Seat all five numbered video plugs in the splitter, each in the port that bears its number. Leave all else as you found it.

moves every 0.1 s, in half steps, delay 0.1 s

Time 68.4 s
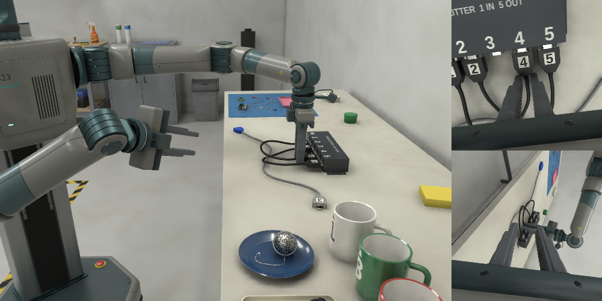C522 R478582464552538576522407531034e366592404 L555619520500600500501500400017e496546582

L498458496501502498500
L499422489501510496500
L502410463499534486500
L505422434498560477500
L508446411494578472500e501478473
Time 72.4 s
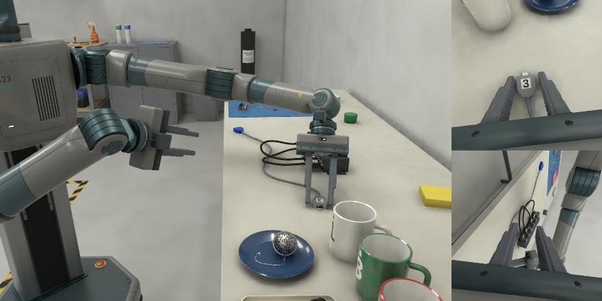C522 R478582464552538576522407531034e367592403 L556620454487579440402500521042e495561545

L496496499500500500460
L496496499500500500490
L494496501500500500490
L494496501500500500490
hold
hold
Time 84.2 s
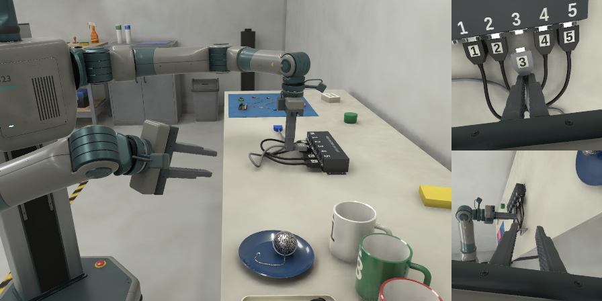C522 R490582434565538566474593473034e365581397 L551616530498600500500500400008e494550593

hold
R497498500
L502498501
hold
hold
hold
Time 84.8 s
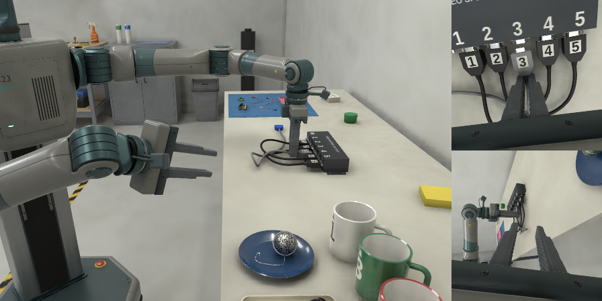C522 R490582434564538566474593473034e366581397 L552619530499600500500500400008e494551592

L502496501500506497500
L504496501501510496500
L509496502501510496500
L510496500
L512496502
L513496500
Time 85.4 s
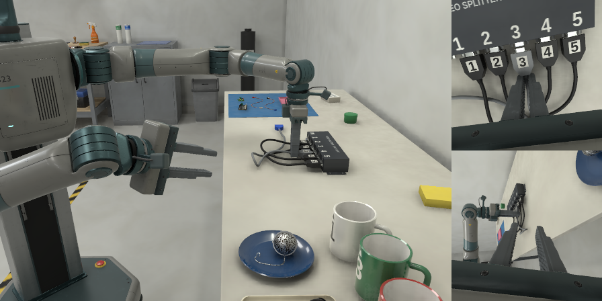C522 R490582434564538566474593473034e366581397 L554619530500600500496500400008e494551591

L516496500
L518496500500500497500
L521496499
L523496500
L520498501
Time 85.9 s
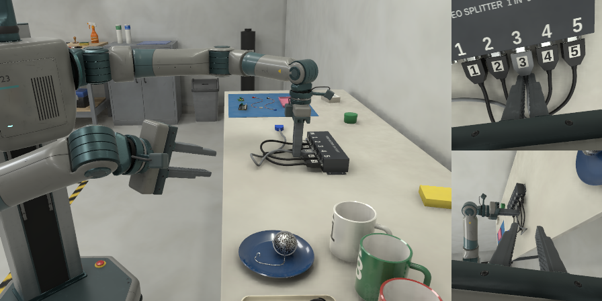C522 R490581434565538566474593473034e366581397 L555618530498600500495500400008e495551588

L522498502
L517498501
L512498502
R502500501 L504498501
L497498500
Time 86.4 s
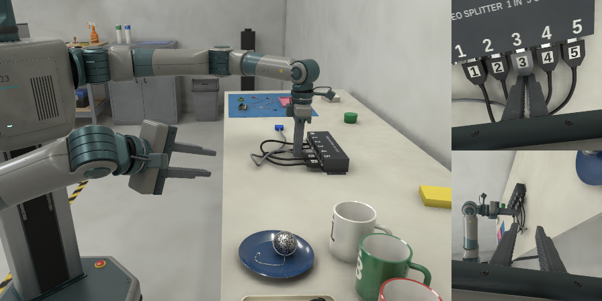C522 R490581434565538566474593473034e366581397 L555618530498600500495500400008e495551589

hold
hold
hold
L497496500500500500500
hold
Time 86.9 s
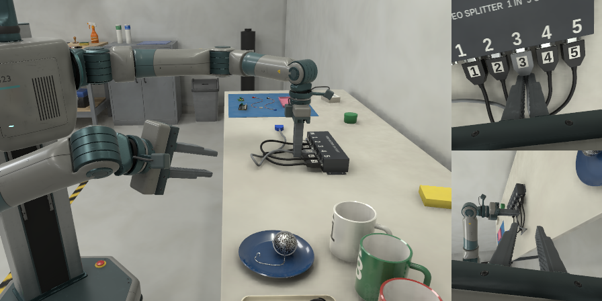C522 R490581434564538566474593473034e366581397 L555619530499600500496500400008e495551590

R497498500
hold
hold
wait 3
L497496500500500500510
L497496500500500500509
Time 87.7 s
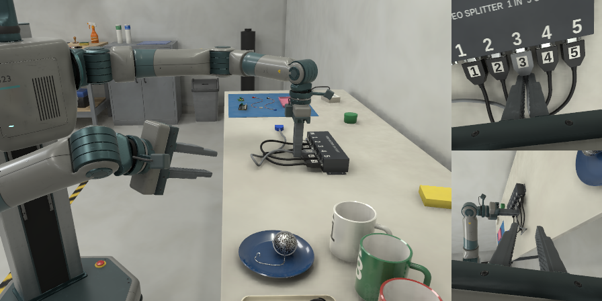C522 R490582434564538566474593473034e365581397 L555619530499600500496500400018e494551590

hold
L496472499500500497500
L496434499499502494500
L492404501500502482500
L483396502499500463500
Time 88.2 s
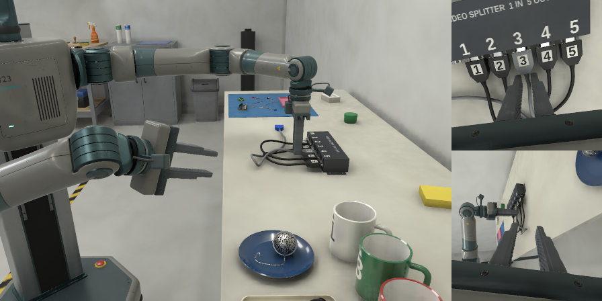C522 R491582434564538566474593473034e365581397 L555612530502600500495500400017e494547593

L475398503499500448540
L470402502498500436540
L469408500497500428540
R497498500 L469420500496500432540
L470432499497500441540
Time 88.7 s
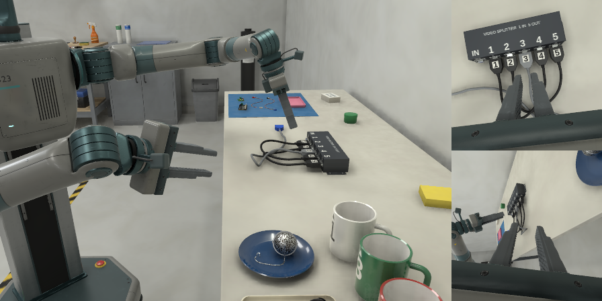C522 R490581434564538566474593473034e366581397 L550590531547589498495500400025e487544611

L478454498497500462529
L487478497500500482500
hold
hold
L497498500
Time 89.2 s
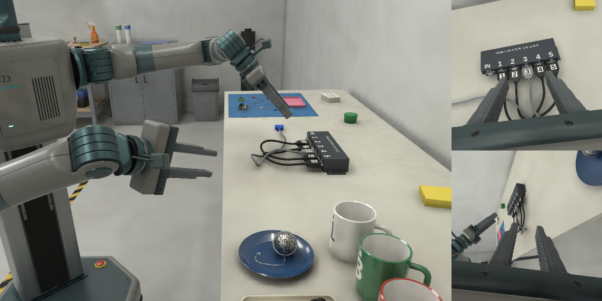C522 R490582434564538566474593473034e366581397 L547583530565576497496500400070e485545615

hold
hold
hold
hold
hold
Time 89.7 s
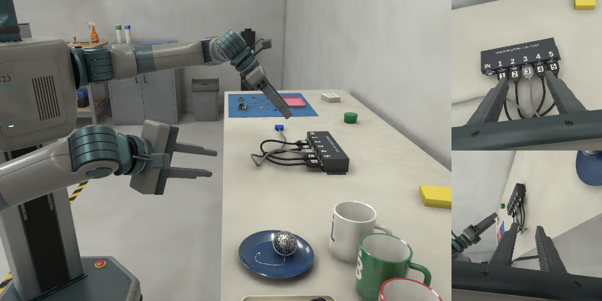C522 R490581434564538566474593473034e366581397 L547583530565576497495500400070e485545615

hold
hold
hold
hold
hold
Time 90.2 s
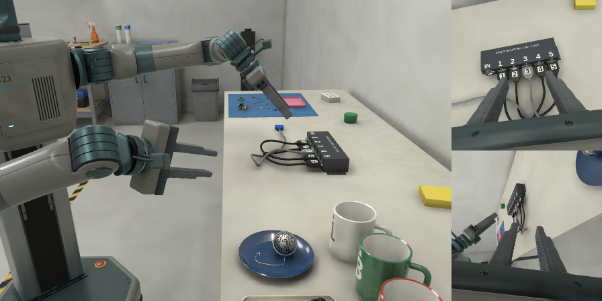C522 R490582434564538566474593473034e366581397 L547583530565576497495500400070e485545615

done
